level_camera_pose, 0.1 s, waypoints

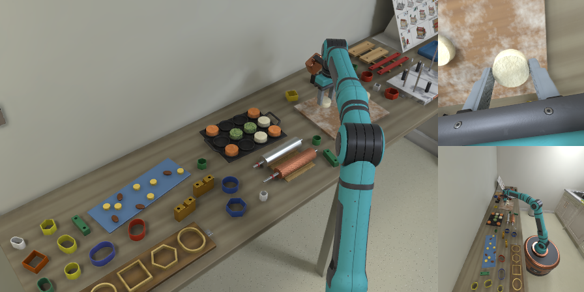R 430 1093 1489, 0 100 0, -83 0 -56, 49. Camera 1181, 0 67 74, 100 0 0
R608773622500600500417500444049

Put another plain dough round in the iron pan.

R582770607500600499427499432047
